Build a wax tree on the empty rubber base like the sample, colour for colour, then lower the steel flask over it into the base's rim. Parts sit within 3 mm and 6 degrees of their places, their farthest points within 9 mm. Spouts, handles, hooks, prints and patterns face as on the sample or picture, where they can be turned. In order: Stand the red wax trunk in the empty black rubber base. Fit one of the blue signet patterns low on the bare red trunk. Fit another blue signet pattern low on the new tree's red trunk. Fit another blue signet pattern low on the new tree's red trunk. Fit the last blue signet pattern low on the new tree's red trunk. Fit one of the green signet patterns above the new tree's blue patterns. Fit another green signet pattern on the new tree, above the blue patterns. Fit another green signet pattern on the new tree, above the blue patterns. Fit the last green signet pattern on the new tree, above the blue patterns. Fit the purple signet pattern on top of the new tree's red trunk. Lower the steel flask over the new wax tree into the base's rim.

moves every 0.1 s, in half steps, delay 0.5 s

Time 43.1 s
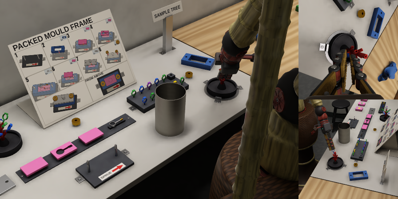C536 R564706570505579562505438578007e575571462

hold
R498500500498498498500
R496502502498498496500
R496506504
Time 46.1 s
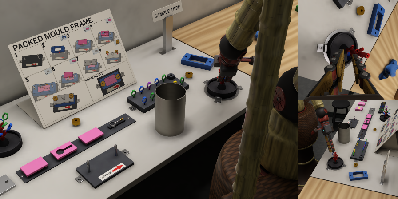C536 R564708572508578562508438578018e573570467

R469500509497536514500
R469500509497536514500
R467498509495536515500
R469500509495536515500
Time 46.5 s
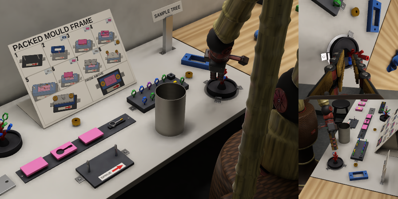C536 R558706572514581557530441575018e567564475

R469500509495536515500
R469500509495536515500
R469500509497536514500
R467500509497536514500
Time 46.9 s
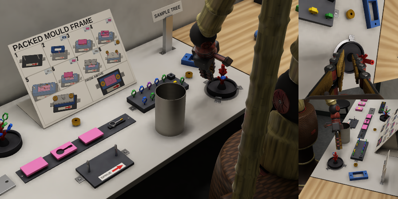C536 R551707574521584550555447565018e560563483

R469500507495538513500
R469498509495538515500
R469500509495536515500
R469500509497536514500
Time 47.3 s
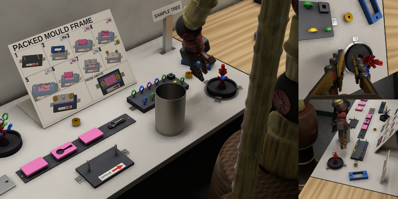C536 R543707576525588541575456549018e554563490

R469500509497536514500
R469500509497536514500
R467498511497536514500
R469500509495536515500
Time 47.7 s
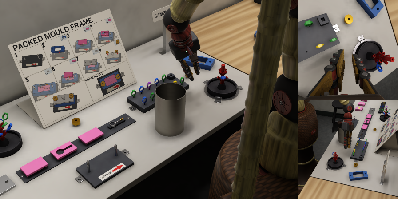C536 R536708578527591531590465526018e549565496

R469500509495536515500
R469500509495536515500
R467498509497536514500
R469500509497536514500
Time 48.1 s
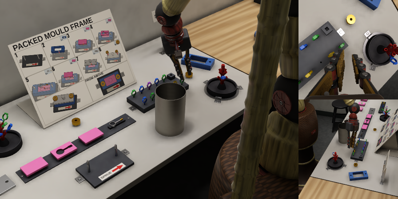C536 R529709581524595522597475502018e546567500

R469500509497536514500
R467500511495536515500
R467500509495536515500
R469498509497536514500
